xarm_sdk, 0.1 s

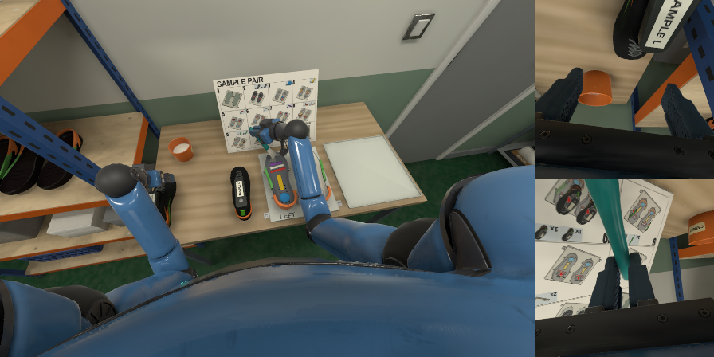R 649 -55 129, 63 55 -54, -68 73 -5, 15. L 473 309 144, 51 12 -85, -3 99 13, 94. Base. Head -10 60. Camera 96 -11 702, 49 -9 -87, -18 -98 0
right.set_servo_cartesian([649.0, -55.3, 128.7, -174.8, 56.8, -132.6])
right.set_gripper_position(132)
left.set_servo_cartesian([472.6, 309.3, 143.9, 171.6, 30.6, 177.2])
left.set_gripper_position(850)
base.move(0.0, 0.0, 0.0)
head.move(-10.2, 60.1)

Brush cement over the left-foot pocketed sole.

right.set_servo_cartesian([641.8, -70.9, 127.4, -174.6, 57.2, -132.7])
right.set_gripper_position(3)
left.set_servo_cartesian([472.5, 309.0, 144.0, 171.6, 30.6, 177.2])
head.move(-10.3, 60.0)
